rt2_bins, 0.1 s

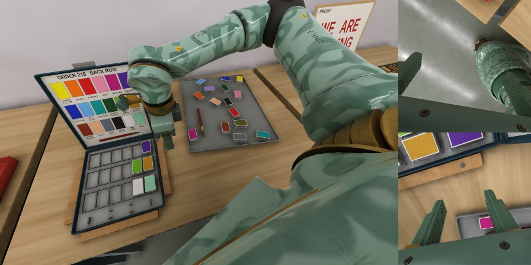R 422 -141 69, -1 0 -100, 90 -44 0, 53. L 324 403 193, 0 0 -100, 0 -100 0, 110. Base. Head -39 53. Camera 162 -47 435, 47 -38 -80, -63 -78 0

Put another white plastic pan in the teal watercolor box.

0 127 112 127 128 128 126 133 128 128 128 128 128 128 0 128 128 128 128 128
